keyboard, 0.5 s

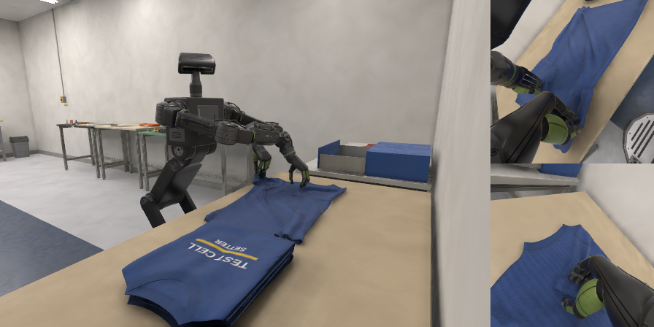R 248 369 1297, -14 99 5, 93 15 -33, 33, tips 15 23 124, 21 70 125, 4 70 125, -12 71 121, -28 72 109. L 64 335 1379, -13 98 16, -59 -21 78, 0, tips 15 -38 125, 21 -52 126, 3 -46 124, -13 -47 122, -28 -49 109. Base. Camera 1202, 0 21 98, 100 0 0

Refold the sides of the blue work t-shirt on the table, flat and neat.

R> a10 r47 s30 k1 e1 l3 z5 thumb 0 -2 0 index 0 2 0 middle 0 1 0 ring 0 1 0 little 0 1 0 L> q1
